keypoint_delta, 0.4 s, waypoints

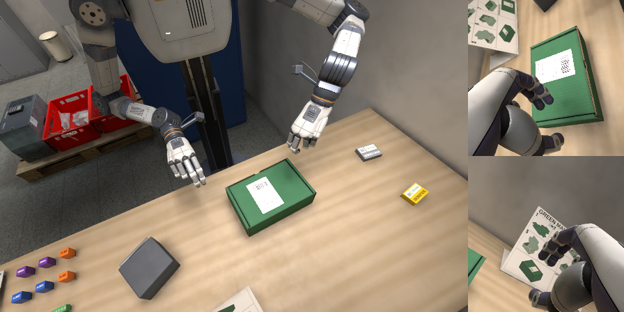R -162 538 328, 29 74 -60, 33 -67 -67, 40, tips 15 19 124, 24 75 125, 6 74 125, -10 40 66, -21 39 60. L 149 522 433, 7 99 8, 69 -11 72, 41, tips 15 -19 125, 23 -74 125, 6 -75 126, -10 -40 66, -21 -39 60. Base. Camera 726, -8 79 60, 99 11 0

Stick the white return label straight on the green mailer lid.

R499499502501497496498503502t500500500i500500500m500500500r500500500l501500499 L500500500504500504497501498t500500500i500500500m500500500r500500500l500500500 B500500500
